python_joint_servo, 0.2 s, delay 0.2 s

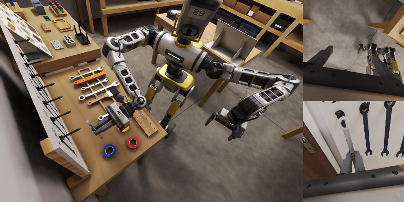R joints 98 4 -114 80 19 -85 -69, 645 -27 242, 96 -26 -14, -26 -96 -1, 11. L joints 34 106 -24 126 107 -91 28, 286 392 212, 0 0 -100, 0 -100 0, 110. Torso joints 335. Base. Camera 752 215 760, -56 -25 -79, -57 81 16
right.servo_j([1.712, 0.068, -1.990, 1.403, 0.335, -1.482, -1.200])
right.gripper.move(0.011)
left.servo_j([0.593, 1.857, -0.423, 2.199, 1.872, -1.580, 0.490])
left.gripper.move(0.110)
torso.move(0.335)
base.move(0.000, 0.000, 0.000)

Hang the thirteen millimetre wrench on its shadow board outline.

right.servo_j([1.709, -0.015, -2.056, 1.238, 0.250, -1.432, -1.160])
right.gripper.move(0.000)
left.servo_j([0.594, 1.858, -0.425, 2.200, 1.873, -1.579, 0.490])
